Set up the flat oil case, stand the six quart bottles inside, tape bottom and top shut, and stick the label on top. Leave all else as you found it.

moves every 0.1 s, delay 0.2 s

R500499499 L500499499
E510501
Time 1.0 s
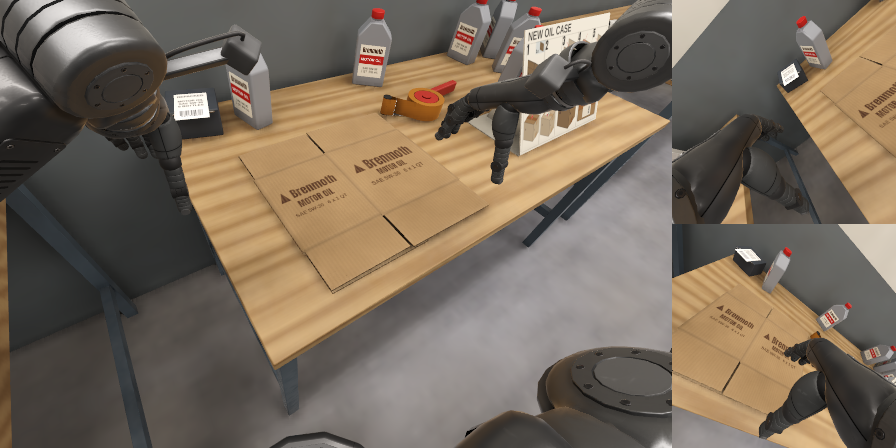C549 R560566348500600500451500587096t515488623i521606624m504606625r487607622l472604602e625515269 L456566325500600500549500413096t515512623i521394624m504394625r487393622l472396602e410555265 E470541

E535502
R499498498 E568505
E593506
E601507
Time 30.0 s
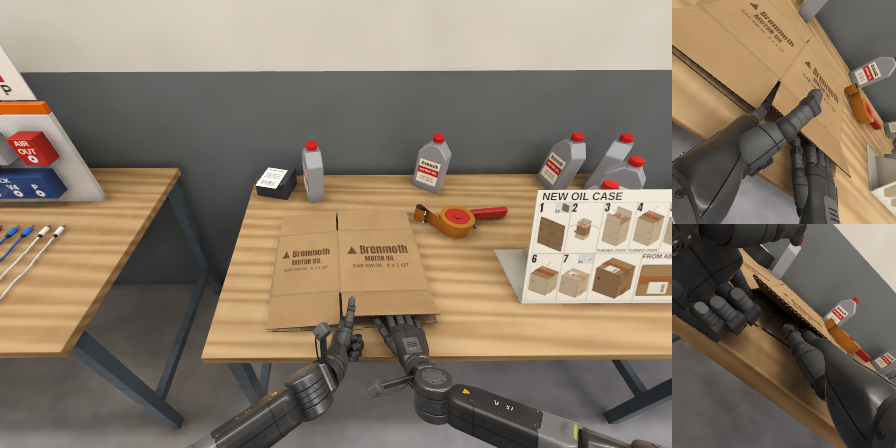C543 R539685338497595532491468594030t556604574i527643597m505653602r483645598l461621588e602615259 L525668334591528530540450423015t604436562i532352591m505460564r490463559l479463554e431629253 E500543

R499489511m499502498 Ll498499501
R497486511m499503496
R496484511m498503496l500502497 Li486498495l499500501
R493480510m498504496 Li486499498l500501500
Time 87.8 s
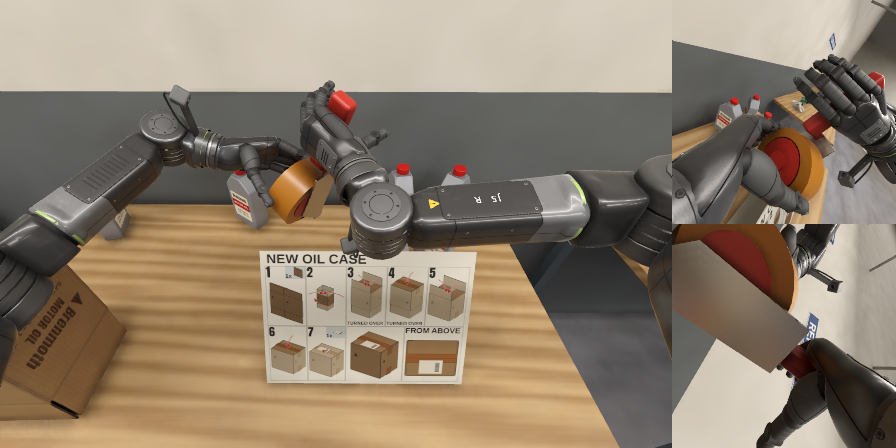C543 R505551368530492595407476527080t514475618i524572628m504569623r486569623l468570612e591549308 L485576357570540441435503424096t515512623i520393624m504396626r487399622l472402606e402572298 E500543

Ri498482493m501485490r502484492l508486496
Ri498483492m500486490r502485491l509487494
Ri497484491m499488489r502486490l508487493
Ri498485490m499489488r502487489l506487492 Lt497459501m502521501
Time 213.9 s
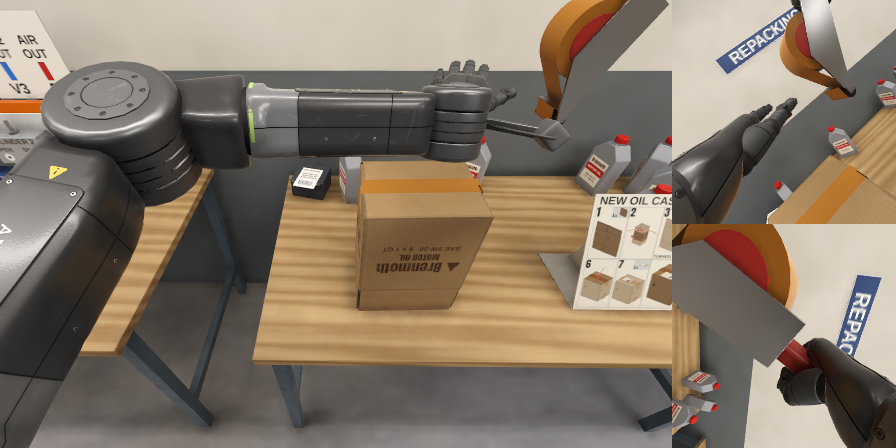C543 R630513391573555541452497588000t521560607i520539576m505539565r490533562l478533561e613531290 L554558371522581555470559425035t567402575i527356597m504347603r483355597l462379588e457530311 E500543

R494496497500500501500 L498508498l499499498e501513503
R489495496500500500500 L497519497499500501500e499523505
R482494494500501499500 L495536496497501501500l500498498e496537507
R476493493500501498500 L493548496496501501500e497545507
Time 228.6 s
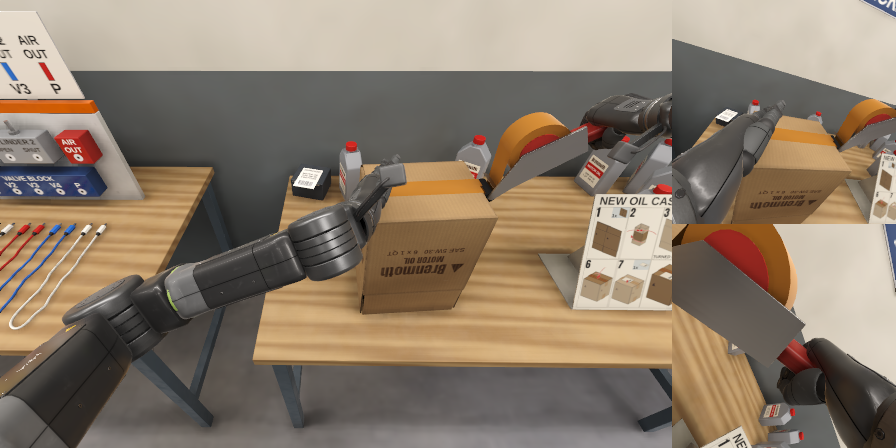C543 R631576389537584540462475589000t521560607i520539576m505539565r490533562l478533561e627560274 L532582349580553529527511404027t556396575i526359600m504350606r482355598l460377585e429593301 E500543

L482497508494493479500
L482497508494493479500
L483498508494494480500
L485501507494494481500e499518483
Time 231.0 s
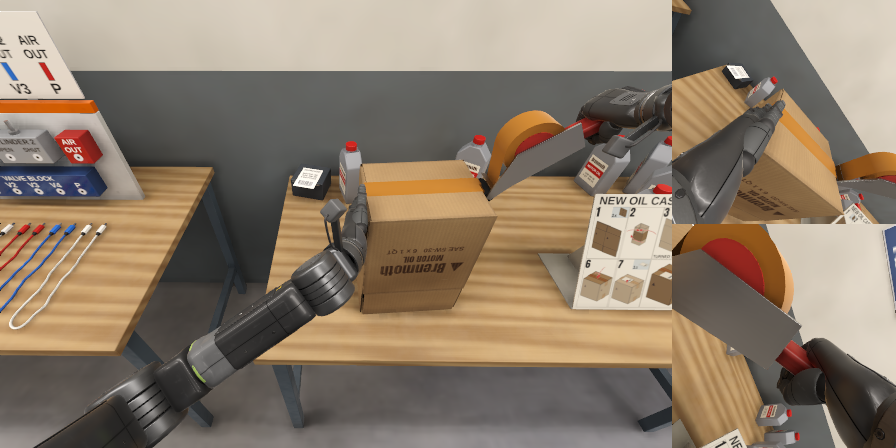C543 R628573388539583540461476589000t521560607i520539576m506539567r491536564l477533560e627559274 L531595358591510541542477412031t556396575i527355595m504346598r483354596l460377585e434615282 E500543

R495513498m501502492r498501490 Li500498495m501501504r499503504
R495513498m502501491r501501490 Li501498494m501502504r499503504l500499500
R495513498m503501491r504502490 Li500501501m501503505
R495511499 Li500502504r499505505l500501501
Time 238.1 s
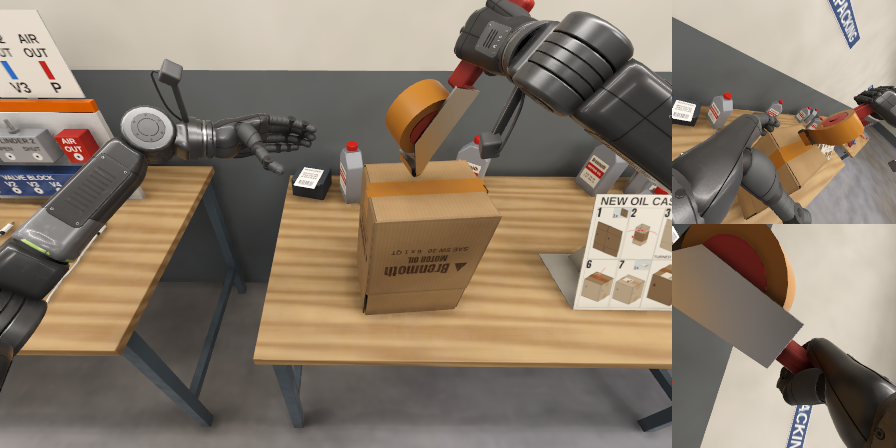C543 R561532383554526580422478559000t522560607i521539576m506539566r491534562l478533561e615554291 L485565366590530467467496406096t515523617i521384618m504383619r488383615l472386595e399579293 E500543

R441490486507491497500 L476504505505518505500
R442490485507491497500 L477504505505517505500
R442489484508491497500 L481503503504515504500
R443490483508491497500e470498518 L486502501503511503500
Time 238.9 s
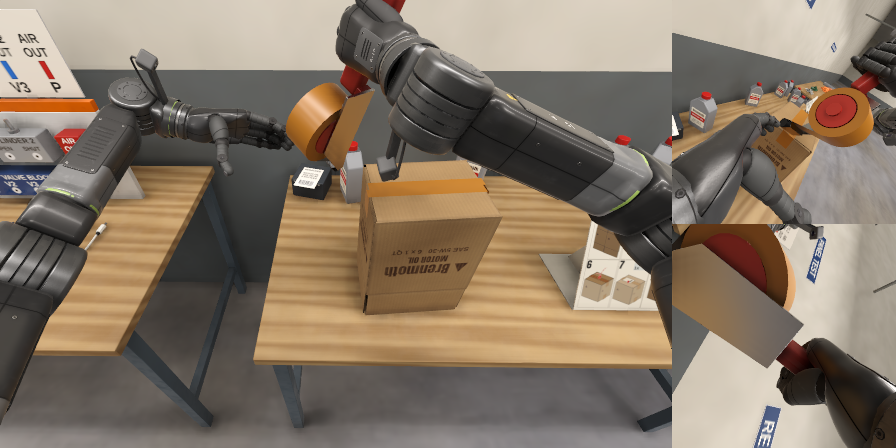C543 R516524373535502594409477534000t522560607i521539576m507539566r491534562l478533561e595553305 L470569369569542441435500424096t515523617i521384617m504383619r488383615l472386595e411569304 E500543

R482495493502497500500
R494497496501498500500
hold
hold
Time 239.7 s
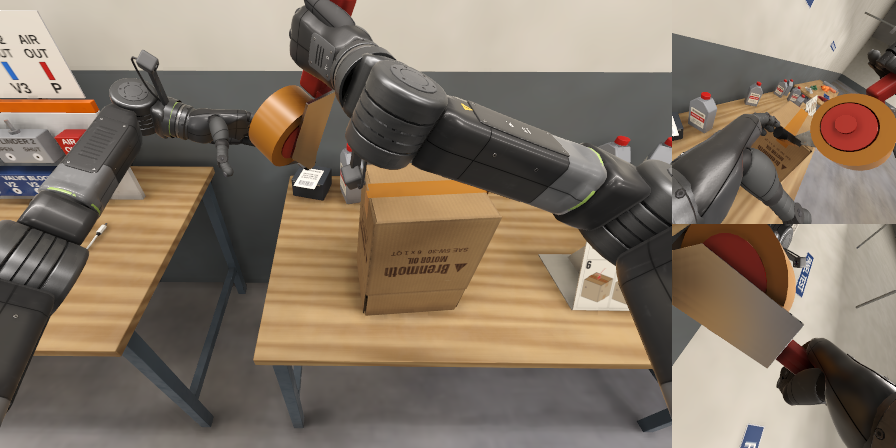C543 R504522369528495596406478526000t522560607i521539576m507539566r491534562l478533561e586553309 L470569369569542441435500424096t515523617i521384617m504383619r488383615l472386595e412569305 E500543

R503499499 L502499498
hold
hold
hold
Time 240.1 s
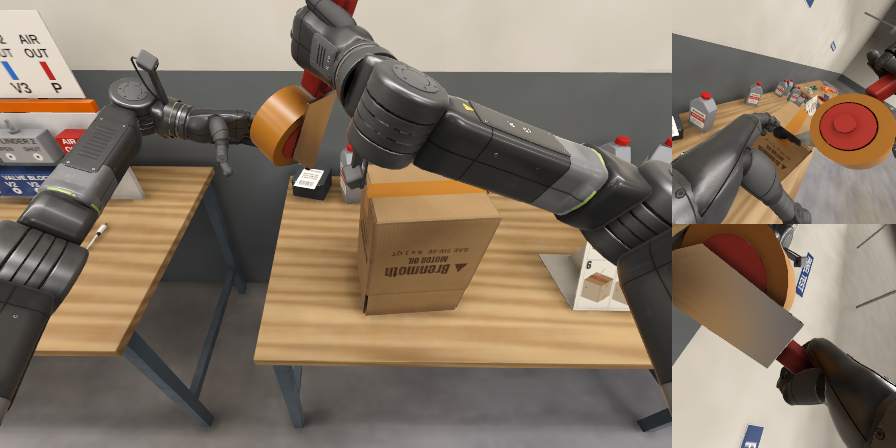C543 R504522369528495596406478527000t522560607i521539576m507539566r491534562l478533561e587553309 L470569369569542441435500424096t515523617i521384617m504383619r488383615l472386595e412569304 E500543

hold
B500499500
B501495500
L502498499 B502490500
R504498499 L504498499 B504484500
B505478500
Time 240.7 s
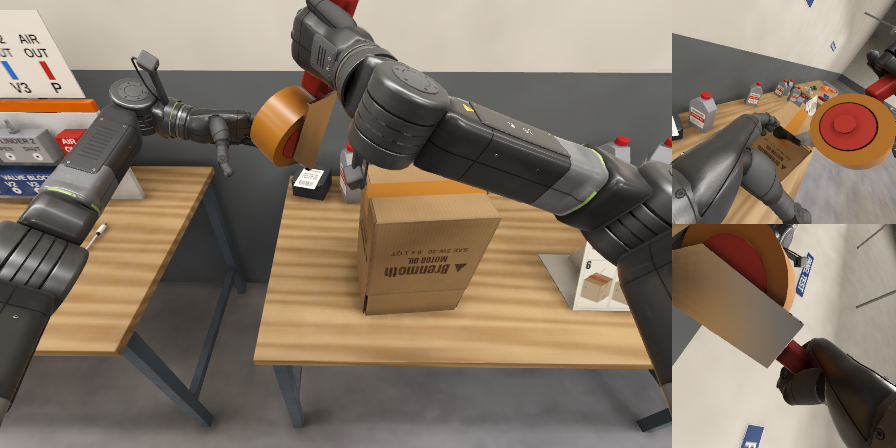C543 R504522369528495596406479526000t522560607i521539576m507539566r491534562l478533561e588553309 L471569369569542441435500424096t515523617i521384617m504383619r488383615l472386595e413569305 E500543

B507472500
B508466500
B509461500
B510456500
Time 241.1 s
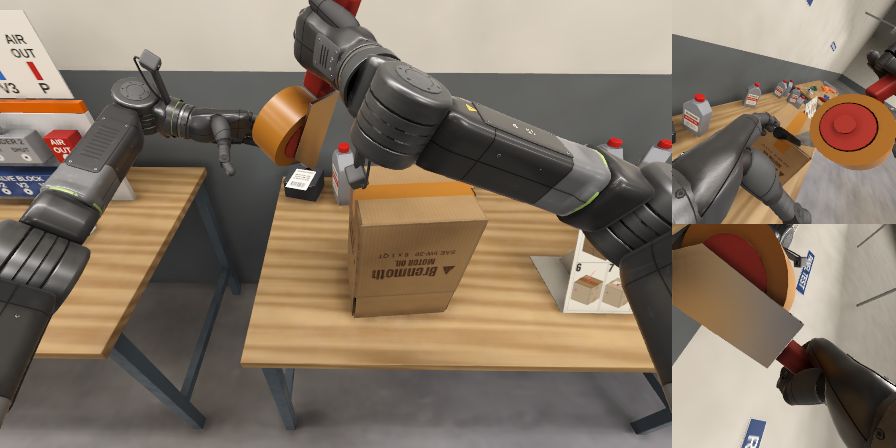C543 R505522369528495596406478527000t522560607i521539576m507539566r491534562l478533561e588553309 L471569369569542441435500424096t515523617i521384617m504383619r488383615l472386595e413569305 E500543

B511452500
B512448500
B513444500
B514439500
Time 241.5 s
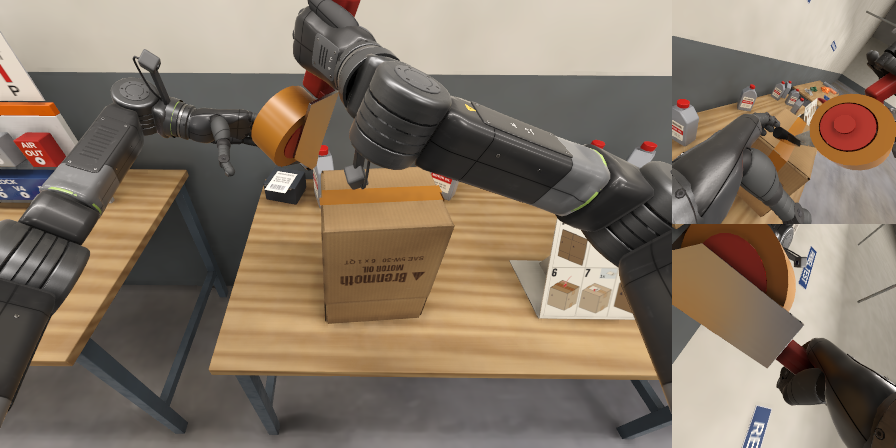C543 R504522369528495596406478527000t522560607i521539576m507539566r491534562l478533561e588553309 L471569369569542441435500424096t515523617i521384617m504383619r488383615l472386595e413569305 E500543

B515436500
B515433500
B516432500
B516430500
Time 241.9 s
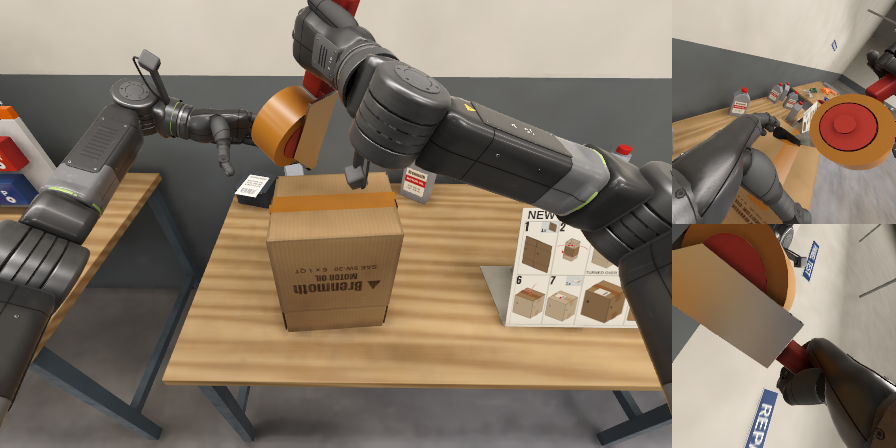C543 R504522369528495596406478527000t522560607i521539576m507539566r491534562l478533561e588553309 L471569369569542441435500424096t515523617i521384617m504383619r488383615l472386595e413569305 E500543

B517428500
B516428500
B517427499
B517427500
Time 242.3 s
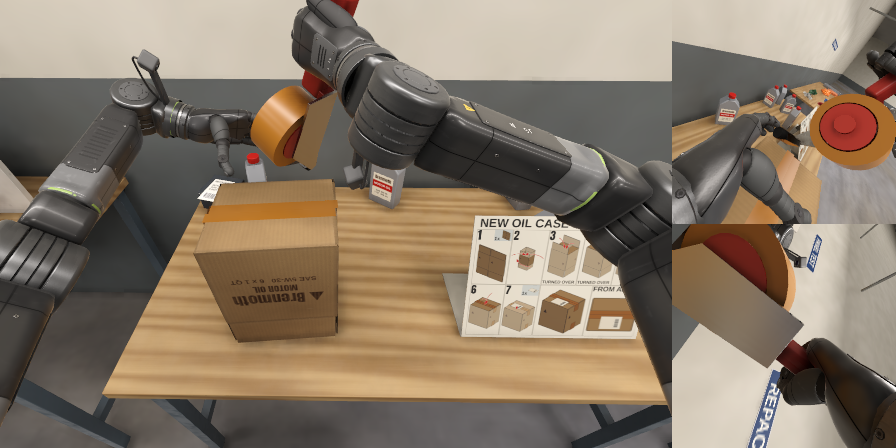C543 R504522369528495596406478527000t522560607i521539576m507539566r491534562l478533561e587553309 L471569369569542441435500424096t515523617i521384617m504383619r488383615l472386595e412569305 E500543

B517426500
B516428500
B516430500
B516432500
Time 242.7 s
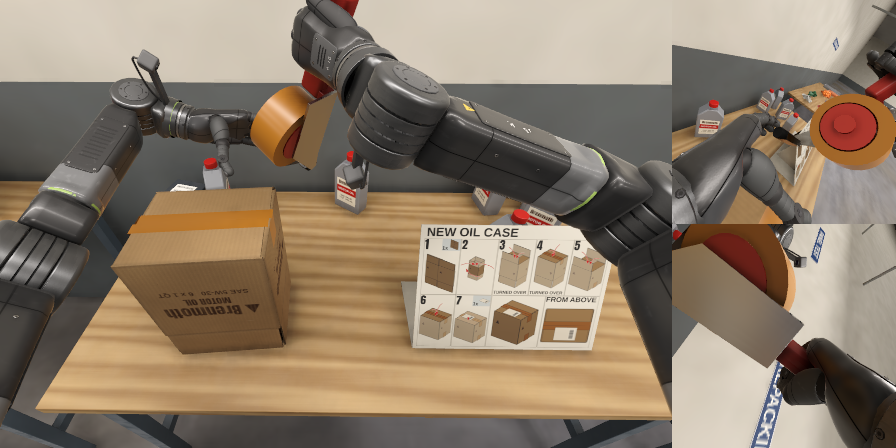C543 R504522369528495596406478527000t522560607i521539576m507539566r491534562l478533561e587553309 L471569369569542441435500424096t515523617i521384617m504383619r488383615l472386595e412569304 E500543

B515435500
B515437500
B514441500
B513445500
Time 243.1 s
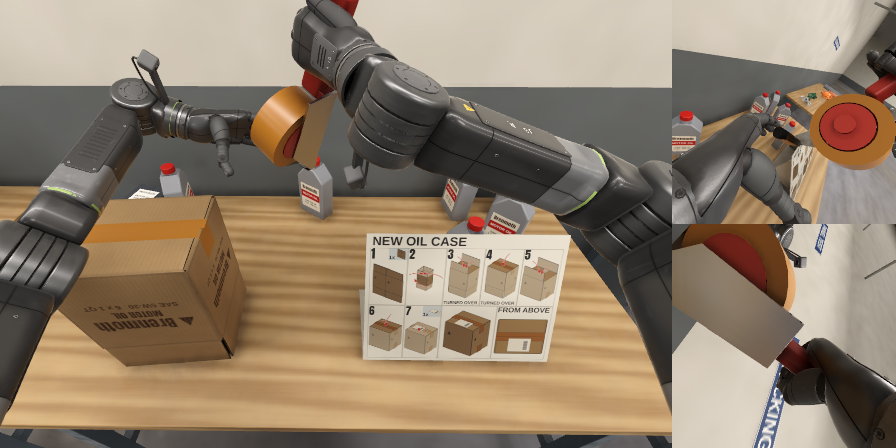C543 R504522369528495596406478526000t522560607i521539576m507539566r491534562l478533561e587553309 L471569369569542441435500424096t515523617i521384617m504383619r488383615l472386595e412569304 E500543

B511448500
B511452500
B510457500
B509463500
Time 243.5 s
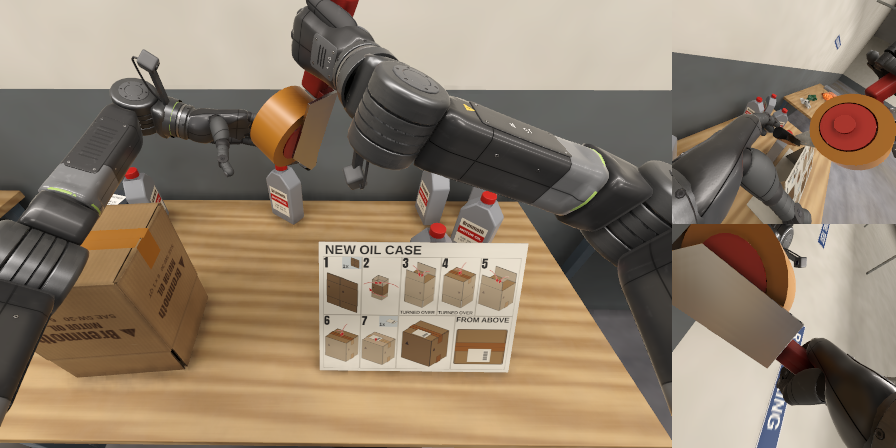C543 R504523369528495596406478526000t522560607i521539576m507539566r491534562l478533561e586553309 L471569369569542441435500424096t515523617i521384617m504383619r488383615l472386595e411569304 E500543

B507468500
B506473500
B505479500
B504485500
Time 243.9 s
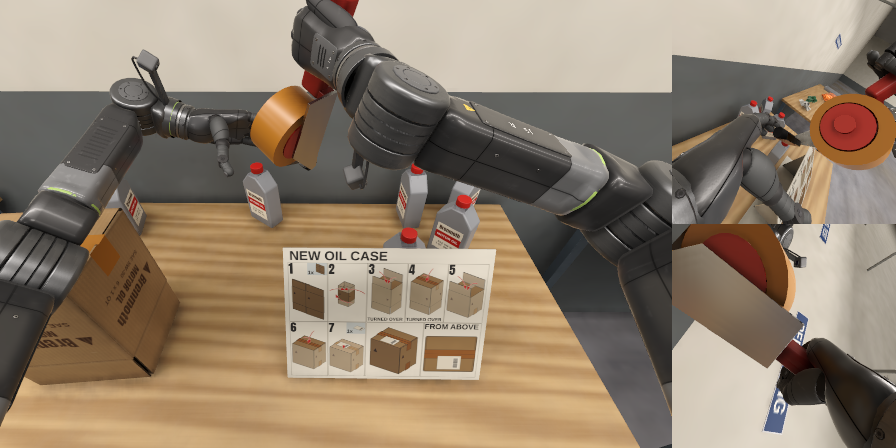C543 R504522369528495596406478526000t522560607i521539576m507539566r491534562l478533561e586553309 L470569369569542441435500424096t515523617i521384617m504383619r488383615l472386595e411569304 E500543

B502491500
hold
hold
R498499498
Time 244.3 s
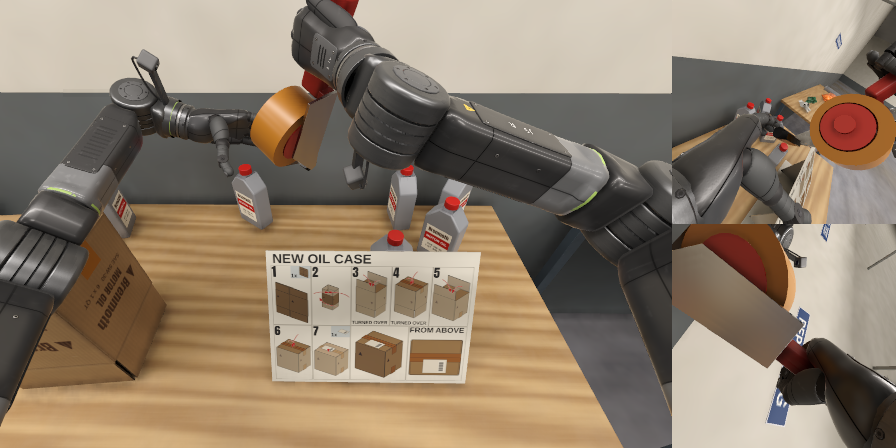C543 R504522369528495596406478526000t522560607i521539576m507539566r491534562l478533561e586553309 L470569369569542441435500424096t515523617i521384617m504383619r488383615l472386595e411569304 E500543

R500504498 L500499498
R502511499 L504499498
R504522499 L507499498
R505532498 L508499497
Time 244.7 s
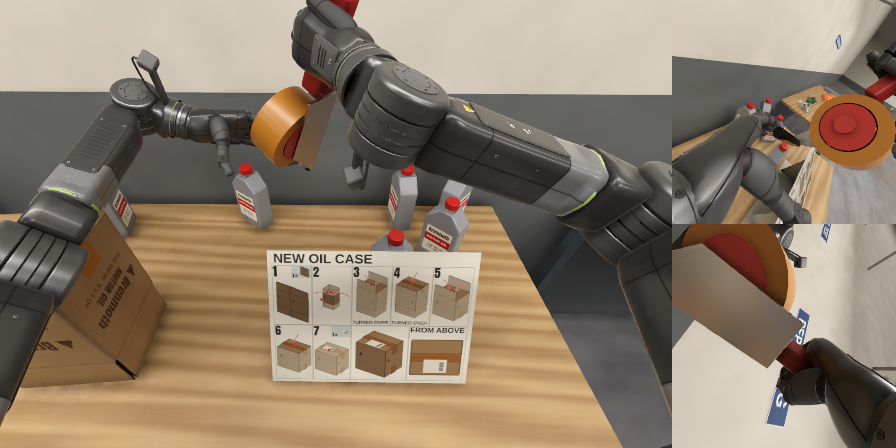C543 R504523369528495596406478526000t522560607i521539576m507539566r491534562l478533561e587553309 L471569369569542441435500424096t515523617i521384617m504383619r488383615l472386595e412569305 E500543

R505540497 L506499497
R504542497 L504499497
R503541497e507527492
R503539497e506523492
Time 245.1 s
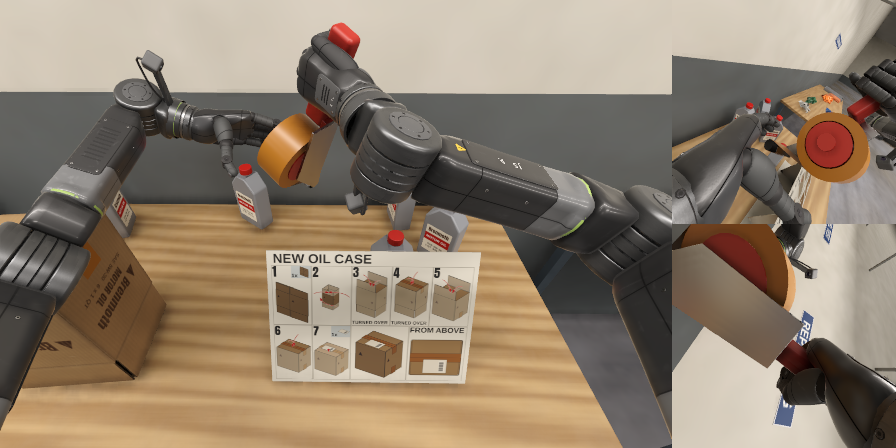C543 R505534369528495596406478527000t522560607i521539576m507539566r491534562l478533561e589561308 L472569369569542441435500424096t515523617i521384617m504383619r488383615l472386595e412569304 E500543

R503529498
R502520498 L501499498
R501508498
R501502498
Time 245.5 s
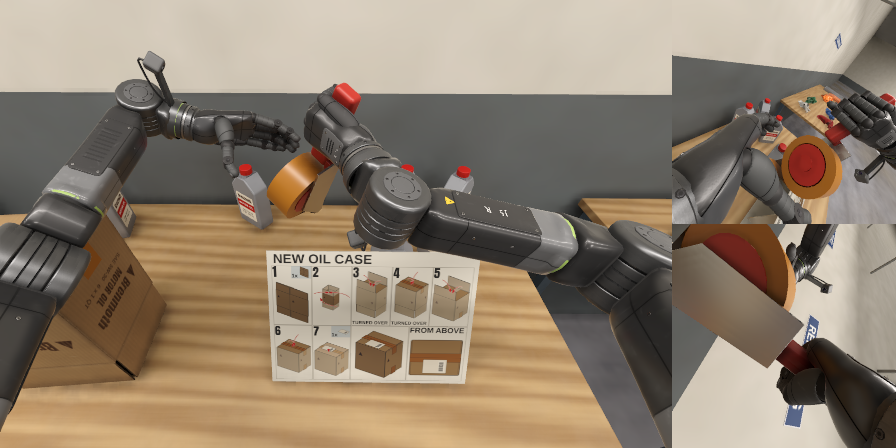C543 R506550368528495596406478526000t522560607i521539576m507539566r491534562l478533561e591571305 L473570368569542441435500424096t515523617i521384617m504383619r488383615l472386595e412570304 E500543

hold
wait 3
R502498499 L502498499
hold
hold
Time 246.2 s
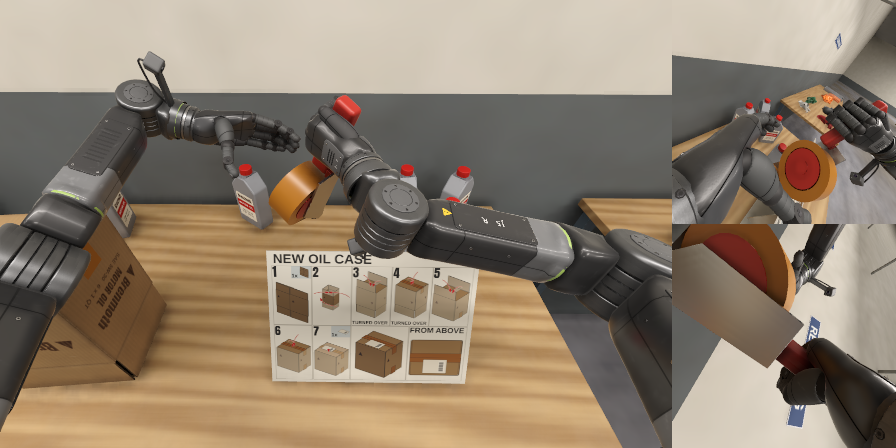C543 R506552368528495596406478527000t522560607i521539576m507539566r491534562l478533561e591573304 L473570368569542441435500424096t515523617i521384617m504383619r488383615l472386595e412570304 E500543

L502499498
hold
hold
L507502493
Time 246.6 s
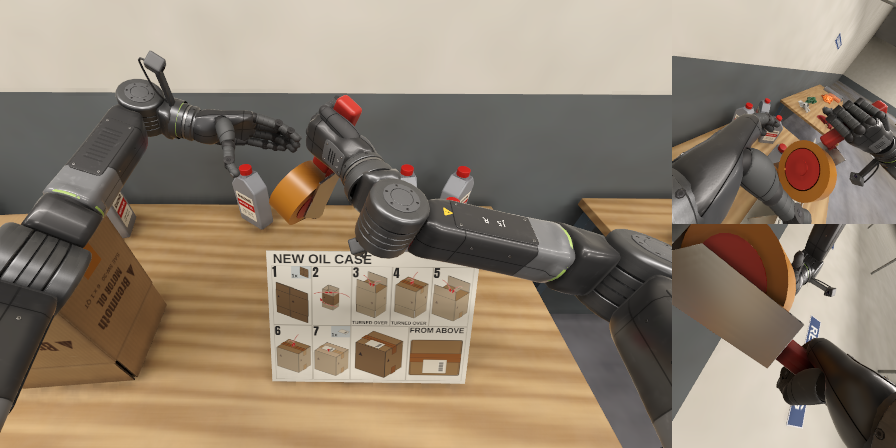C543 R506552368528495596406478526000t522560607i521539576m507539566r491534562l478533561e592573304 L473570368569542441435500424096t515523617i521384617m504383619r488383615l472386595e412570304 E500543

L513506488501499499500
L519510482
L522511480
L523511480
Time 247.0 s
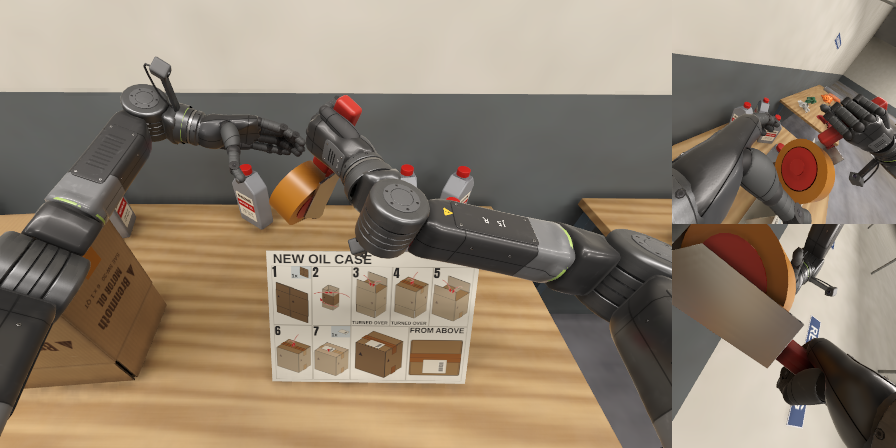C543 R506552368528495596406478526000t522560607i521539576m507539566r491534562l478533561e592572304 L476571366570542442436501424096t515523617i521384617m504383619r488383615l472386595e411572303 E500543

L522511482500499500500
L517509485
L514506488
L508503492
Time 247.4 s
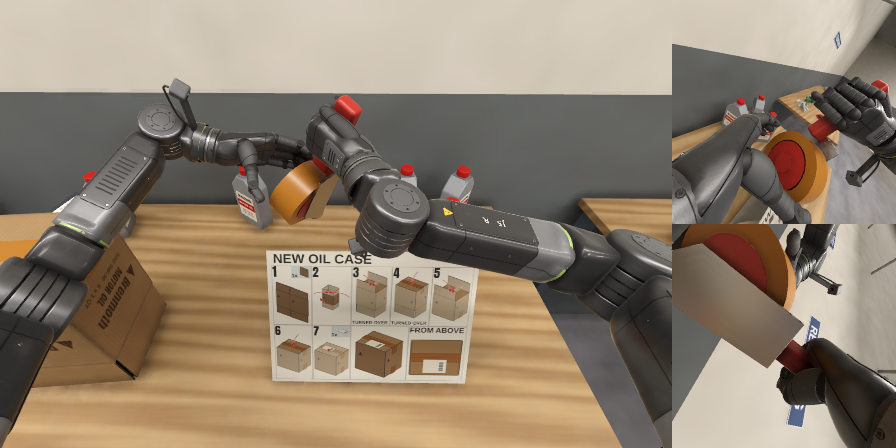C543 R506552368528495596406478526000t522560607i521539576m507539566r491534562l478533561e592573304 L484576359570542443436501423096t515523617i521384617m504383619r488383615l472386595e409579299 E500543

hold
hold
hold
Lt500497501i500501501m500503502r500503502l500503502
Lt500495503i500503503m500505503r500505503l500505504
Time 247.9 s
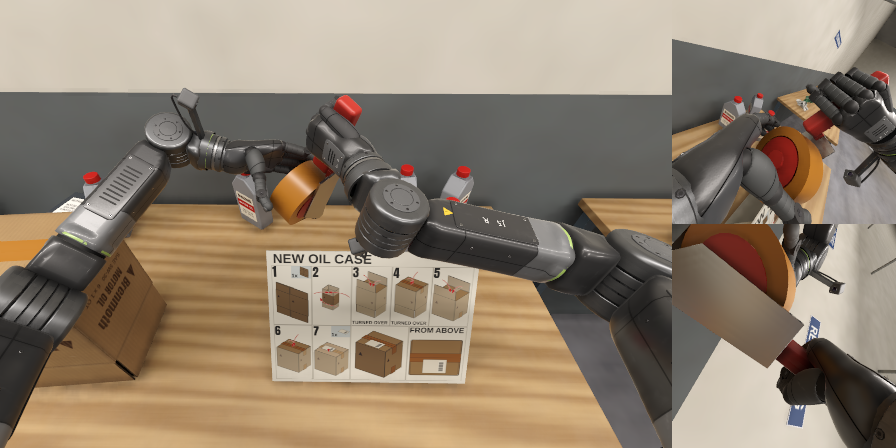C543 R506552368528495596406478527000t522560607i521539576m507539566r491534562l478533561e592573304 L487578357570542443436501423096t515523617i521384617m504383619r488383615l472386595e408582298 E500543

Li500504503m500505503r500505503l500505503
Li500506503m500505503r500505503l500505504
Li500507504m500505503r500505503l500505503
Lt500495503m500505503r500505503l500504503
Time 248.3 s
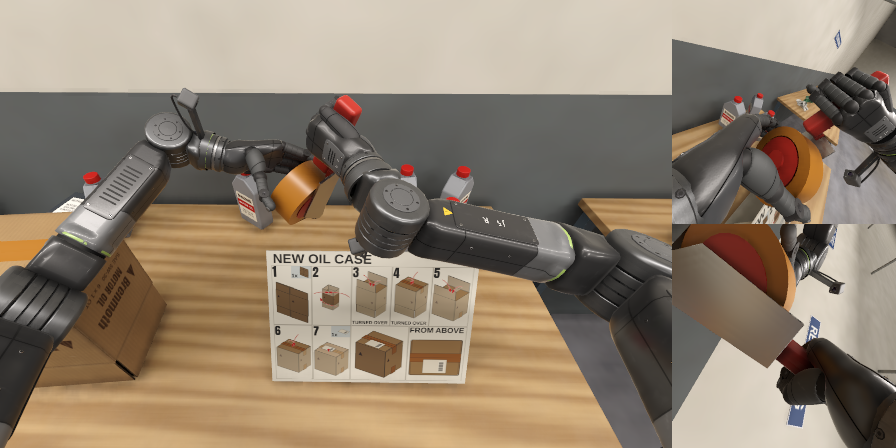C543 R506552368528495596406478527000t522560607i521539576m507539566r491534562l478533561e592573304 L487578357570542443436501423096t515519620i521387620m504388622r488388619l472391599e408582298 E500543

Li500504502m500505502r500505502l500504503
R501497499 Lt500497502i500501500m500505501r500506501
Lt501499500m500505500r500505500
R501497499500501501500 Lt500496501i500503501m499500500l501502501
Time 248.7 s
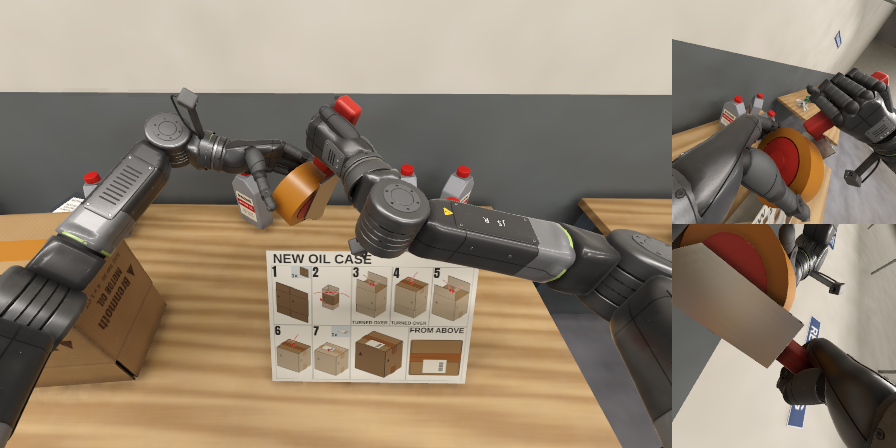C543 R506552368528495596406479526000t522560607i521539576m507539566r491534562l478533561e592572304 L487577357570542443436501423096t515518621i521390623m504394625r488394622l472397603e408582298 E500543

R501498499 Lt500476507i499511504m500504501
Lt501457507i499520505m500509501r500504501
Lt502444504i499528506m500515501r500507501
Lm500517501r501509502
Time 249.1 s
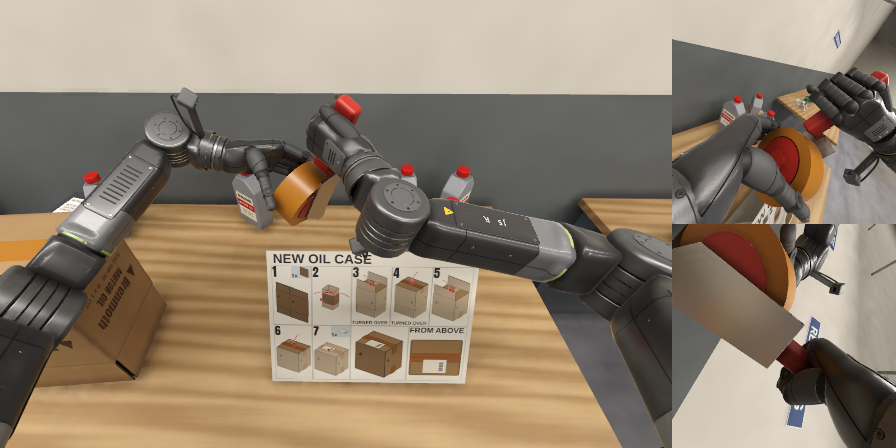C543 R507552368528494596406479526000t522560607i520539576m507539566r491534562l478533561e592572304 L487577357570542442436501423096t514516621i521391623m504394625r488397621l472399604e408582298 E500543

L502499498500500500500i498528505
Lm500518501r501510502
Lr501509502
hold
R500498498500501501500t501509494i499497499m499501499r500501498l500500498
Rt500499500i500499500m500500499r500500499l500499500
Ri500500501m500500499r500500499l500501500
Rt500499500i500501501m501501499r500500499l500501500
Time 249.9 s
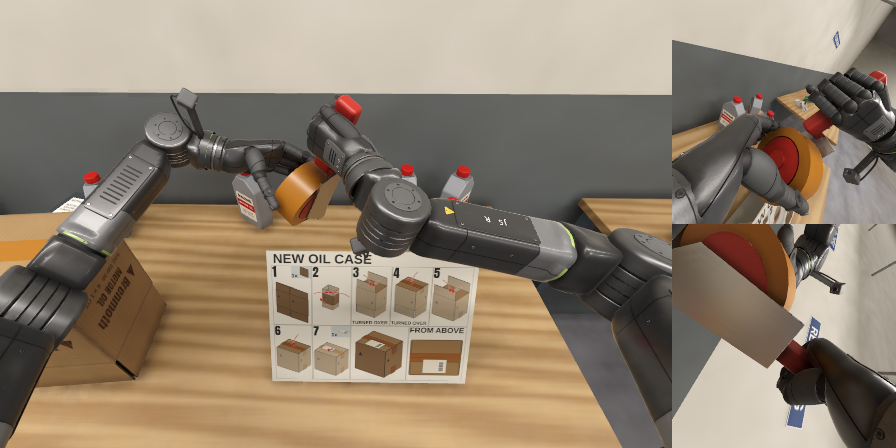C543 R507552368528494596406480526000t522560607i520539576m506539566r491534563l478533561e592572304 L487577357570542442436502423096t514513623i522394624m504394625r487397622l472399604e408582298 E500543

Rt499500500m500501499r500501499l499501500
Rt499498502i500501504m500501502r500501502l499501503
Rt496475513i501512533m499511535r498511535l499517535 L501499499
Rt492452515i501542546m498535553r495545554l498540546 Lt502451502i498526505
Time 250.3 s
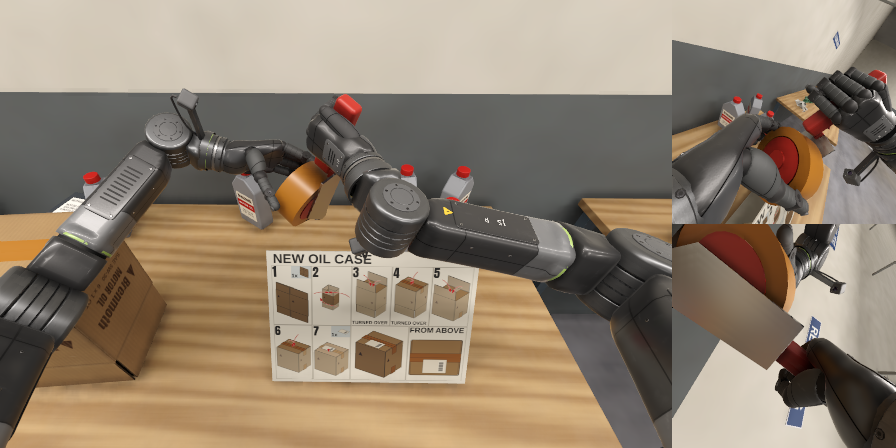C543 R507552368529494596406479527000t522556609i520540577m506539568r491535565l477533563e592572304 L487577357570542443436502423096t514512623i522394623m504394625r487397622l472399604e408582298 E500543

Rt494455511i502543537m499538543r496548546l496551536
Rt494455501i499542514m499544522r498550520l496547508
Rt498463494i499527502m499529507r501528504l498528495
Rt499469491i499518500m500527503r501521500l500516494
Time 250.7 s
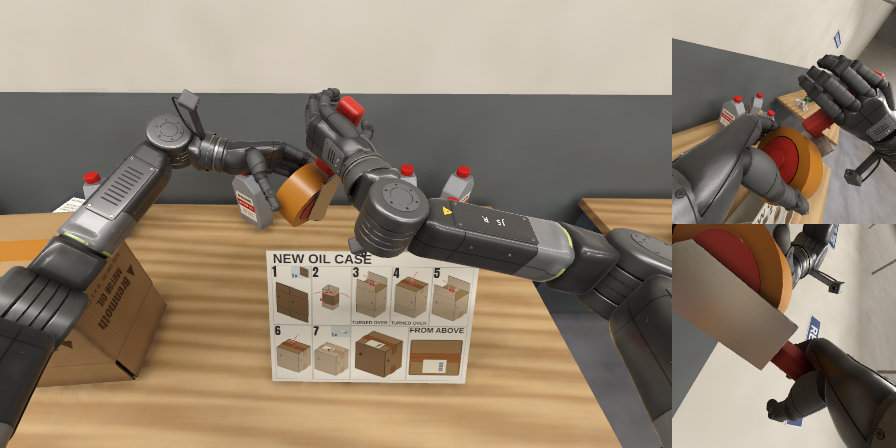C543 R506552368529494596406479527052t516509625i522580625m505572620r486577620l474578611e591572304 L487578357570542442436501423096t515512623i521393623m503394625r486397622l472399604e408582298 E500543

Rt501480492m500517500l500511495
Rt501492496i500505499r500508499l500506497
Rt501501500r500504500l499504498 Lt500452502m502519501r503509501
Rt501507503
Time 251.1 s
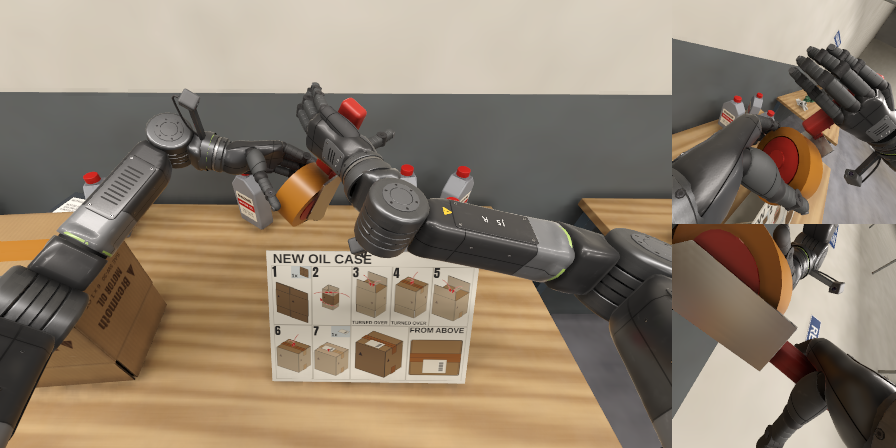C543 R506552368529495596406479527096t514473616i521603625m504605625r487603622l473602604e591572304 L487578357570542442436501423096t515512623i521393623m503394625r486397622l472399604e408582298 E500543

Rt501509505
Rt501510505
R498499496t500509504
R496499491t500507502
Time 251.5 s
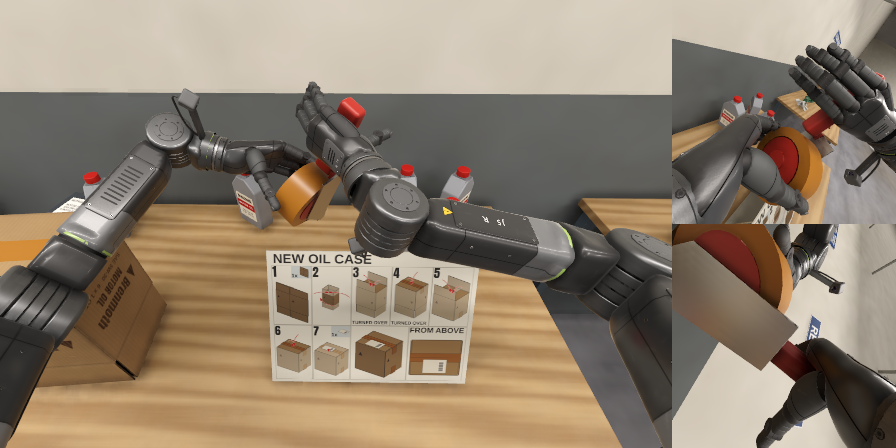C543 R507552368529495596406479527096t515480620i521605625m504606625r487607622l472604602e591572304 L487578357570542442436501423096t514512623i521393623m503394626r486397622l472399604e408582298 E500543

R491499481t500505502 Lt500453502i497526505m502519501r504510502
R486499471
R481499464t499502501e481504507
R480499462t499500500e477504508
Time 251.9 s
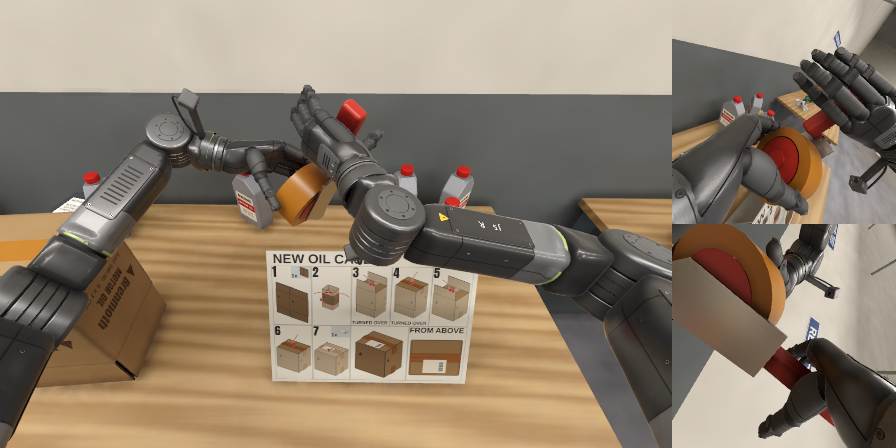C543 R504552364529495596406479527096t516488623i521605625m504606625r487607622l472604602e590573304 L487578357570542442436501423096t514512623i522393623m503394626r487396622l472399604e408582298 E500543

R484494464499501502500e477502508 L497495501501499501500
R492488469497502504500t500499500 L493490504501498504500
R505478477494504507500 L484484510502495507500
R519469486490506510500 L475482517503493511500
